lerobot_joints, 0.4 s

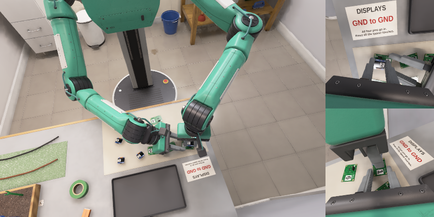R joints 46 6 -45 70 -111 57 -43, 705 116 15, 21 79 -57, 96 -26 0, 34. L joints 80 26 -89 72 -99 80 32, 716 148 31, 6 -3 -100, -26 -96 1, 26. Torso joints 615. Base. Camera 931 21 702, -51 7 -86, 21 98 -5
{"right_j1.pos": 45.8, "right_j2.pos": 5.6, "right_j3.pos": -45.1, "right_j4.pos": 69.6, "right_j5.pos": -111.2, "right_j6.pos": 56.5, "right_j7.pos": -42.6, "right_grip.pos": 31, "left_j1.pos": 79.7, "left_j2.pos": 25.9, "left_j3.pos": -89.3, "left_j4.pos": 72.2, "left_j5.pos": -99.2, "left_j6.pos": 80.0, "left_j7.pos": 31.6, "left_grip.pos": 24, "t1.pos": 614.6, "forward.pos": 0.0, "left.pos": 0.0, "turn_left.pos": 0.0}

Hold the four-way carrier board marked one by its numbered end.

{"right_j1.pos": 45.8, "right_j2.pos": 5.5, "right_j3.pos": -45.1, "right_j4.pos": 69.6, "right_j5.pos": -111.2, "right_j6.pos": 56.5, "right_j7.pos": -42.6, "right_grip.pos": 25, "left_j1.pos": 79.5, "left_j2.pos": 25.8, "left_j3.pos": -89.4, "left_j4.pos": 71.7, "left_j5.pos": -99.3, "left_j6.pos": 79.8, "left_j7.pos": 31.8, "left_grip.pos": 18, "t1.pos": 614.6, "forward.pos": 0.0, "left.pos": 0.0, "turn_left.pos": 0.0}
